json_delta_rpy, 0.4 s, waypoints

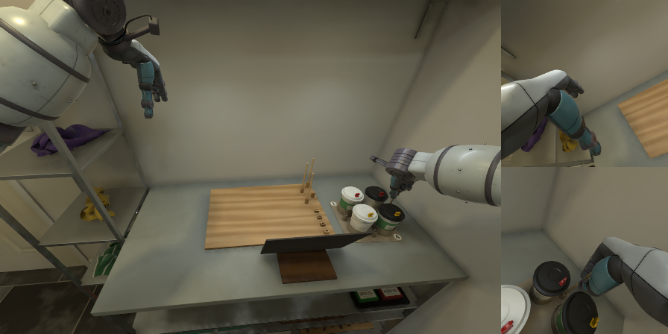R 674 -695 167, 4 -9 -99, 34 -94 10, 0, tips 21 46 153, 24 71 155, 8 56 79. L 743 196 561, 0 0 -100, -100 0 0, 119, tips 22 14 152, 30 -130 154, 6 -130 154. Base. Camera 138 -10 748, 81 -10 -58, -12 -99 0

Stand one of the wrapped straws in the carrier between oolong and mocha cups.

{"right": {"position": {"x": 0.1, "y": 0.4, "z": 29.8}, "thumb": {"thumb_x": -0.1, "thumb_y": -3.9, "thumb_z": 0.0}, "index": {"index_x": -0.5, "index_y": 3.7, "index_z": -0.2}, "middle": {"middle_x": 0.0, "middle_y": -0.5, "middle_z": 0.3}}, "left": {"position": {"x": 0.0, "y": -0.2, "z": -0.1}}, "base": {"forward": 0.1, "left": 0.0, "turn_left": 0.0}}
